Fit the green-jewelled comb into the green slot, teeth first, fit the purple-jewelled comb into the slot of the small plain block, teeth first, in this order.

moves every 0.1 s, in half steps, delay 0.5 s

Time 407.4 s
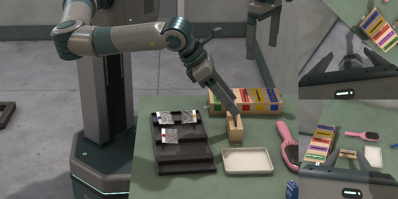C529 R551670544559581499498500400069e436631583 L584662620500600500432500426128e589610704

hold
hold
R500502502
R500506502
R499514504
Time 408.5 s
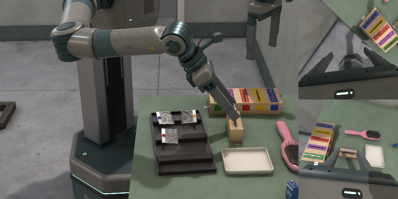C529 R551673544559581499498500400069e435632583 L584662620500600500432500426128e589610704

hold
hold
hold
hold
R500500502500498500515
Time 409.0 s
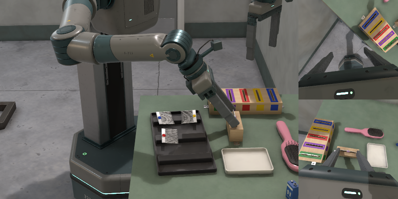C529 R551678544559581499498500400069e435634583 L584662620500600500432500426128e589610704

hold
hold
hold
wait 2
R502494502
R502482502
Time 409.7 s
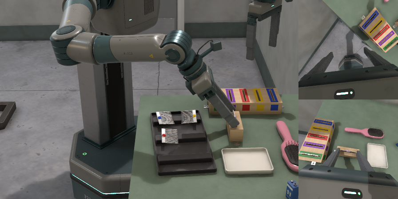C529 R551678544559580499499500400069e435635583 L584662620500600500432500426128e589610704

R497458503
R493424505
R478398505e498452500
R456384505
R444394504
R446416502
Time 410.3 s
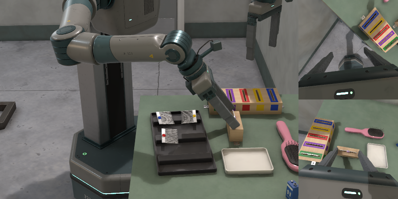C529 R551677544559581499499500400084e435634583 L584663620500600500432500426128e589610704

R462446504
hold
R491488504
hold
hold
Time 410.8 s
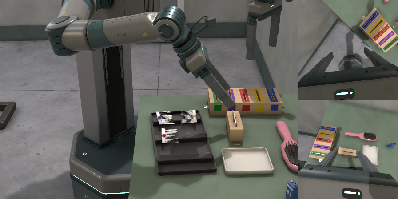C529 R544658544559580499499500400084e430625583 L584662620500600500432500426128e589610704

hold
hold
hold
hold
hold
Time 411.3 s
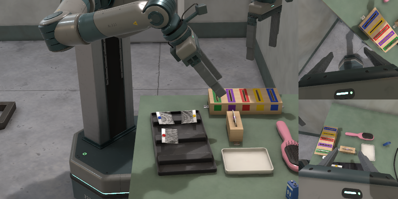C529 R540653544559581499499500400084e428624583 L584662620500600500432500426128e589610704

hold
hold
hold
hold
hold
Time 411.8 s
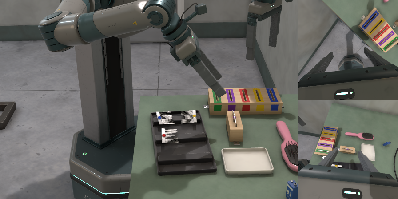C529 R540653544559581499499500400084e428624583 L584662620500600500432500426128e589610704

hold
hold
hold
hold
hold
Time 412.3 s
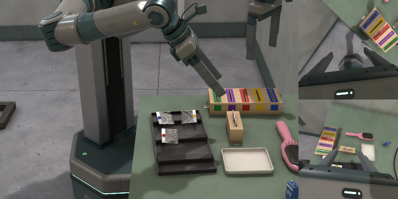C529 R540653544559581499499500400084e428624583 L584662620500600500432500426128e589610704

done
